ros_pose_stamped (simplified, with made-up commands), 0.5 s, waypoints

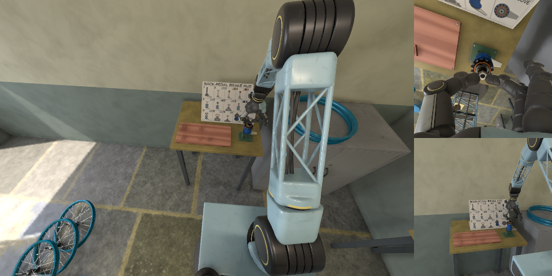R 713 -13 149, 1 0 -100, 23 -97 0, 9, tips 0 -18 158, 30 95 176, 0 15 160, -30 95 176. Camera 14 209 867, 61 5 -79, 8 -100 0
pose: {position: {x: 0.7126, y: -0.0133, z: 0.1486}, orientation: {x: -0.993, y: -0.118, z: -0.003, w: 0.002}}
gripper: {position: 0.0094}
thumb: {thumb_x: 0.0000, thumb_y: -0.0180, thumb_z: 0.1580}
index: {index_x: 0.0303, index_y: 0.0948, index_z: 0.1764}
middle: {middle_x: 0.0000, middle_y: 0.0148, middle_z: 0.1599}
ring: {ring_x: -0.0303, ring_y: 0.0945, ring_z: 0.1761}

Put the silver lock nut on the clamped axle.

pose: {position: {x: 0.7139, y: -0.0138, z: 0.1474}, orientation: {x: -0.926, y: 0.377, z: 0.001, w: 0.001}}
gripper: {position: 0.0000}
thumb: {thumb_x: 0.0000, thumb_y: -0.0131, thumb_z: 0.1558}
index: {index_x: 0.0303, index_y: 0.0954, index_z: 0.1760}
middle: {middle_x: 0.0000, middle_y: 0.0074, middle_z: 0.1562}
ring: {ring_x: -0.0303, ring_y: 0.0942, ring_z: 0.1763}
